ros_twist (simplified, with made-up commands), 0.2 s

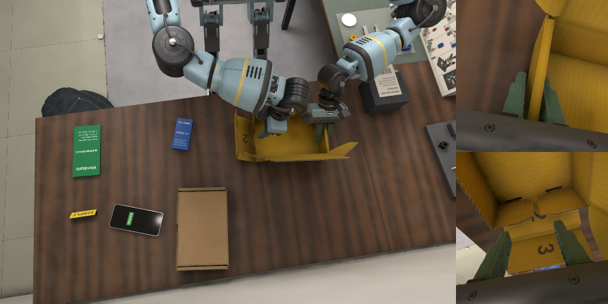R 492 22 120, -1 -29 -96, 100 -6 1, 55. L 521 234 31, 64 -2 -77, -2 -100 1, 17. Base. Camera 810 -111 1008, -26 3 -96, 8 100 1

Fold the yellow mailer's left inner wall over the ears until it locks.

right_twist: {linear: {x: -0.007, y: -0.052, z: 0.073}, angular: {x: 0.45, y: -0.34, z: -0.74}}
right_gripper: {position: 0.055}
left_twist: {linear: {x: 0.010, y: -0.010, z: 0.025}, angular: {x: 0.00, y: 0.00, z: 0.00}}
left_gripper: {position: 0.017}
cmd_vel: {linear: {x: 0.000, y: 0.000}, angular: {z: 0.00}}
